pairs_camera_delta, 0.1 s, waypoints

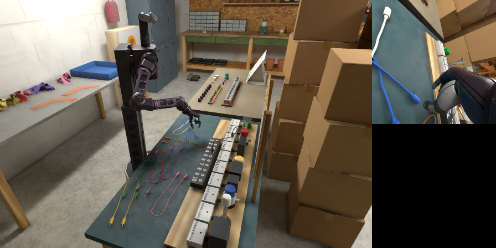R 67 17 1501, 13 98 13, 97 -15 21, 18, tips 13 18 105, 13 60 105, 5 36 63, -8 34 55, -18 33 50. Base. Camera 838, -2 -87 -50

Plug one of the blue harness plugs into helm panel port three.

position x=-2 y=-3 z=+4 rotation rx=-7.6 ry=-1.3 rz=-3.5 grip=+1 thumb thumb_x=+0 thumb_y=+0 thumb_z=+0 index index_x=+0 index_y=+1 index_z=+1 middle middle_x=+0 middle_y=+0 middle_z=+0 ring ring_x=+0 ring_y=+0 ring_z=+0 little little_x=+0 little_y=+0 little_z=+0 | base forward=+0 left=+1 turn_left=+0.0
